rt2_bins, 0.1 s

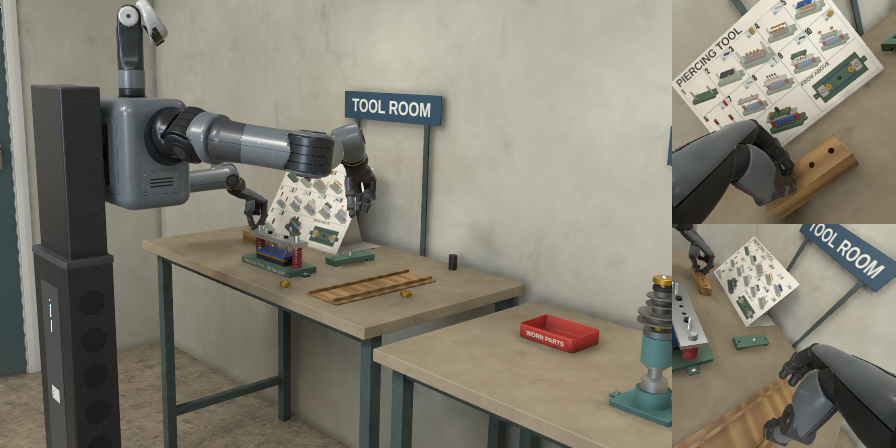R 574 -210 1015, 1 0 -100, 88 47 1, 58, tips 16 9 124, 27 84 125, 6 84 125, -13 40 67. L 649 377 865, 5 0 -100, -100 0 -5, 7, tips 17 -33 124, 24 -57 125, 6 -56 124, -13 -40 66. Base. Camera -764 -1735 1393, 63 75 -20, 77 -64 1

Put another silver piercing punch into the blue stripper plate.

0 128 128 128 128 128 128 99 128 128 128 128 128 128 128 128 128 128 128 128 128 128 128 128 128 128 255 129 125 127 128 127 127 128 130 127 128 128 128 128 128 128
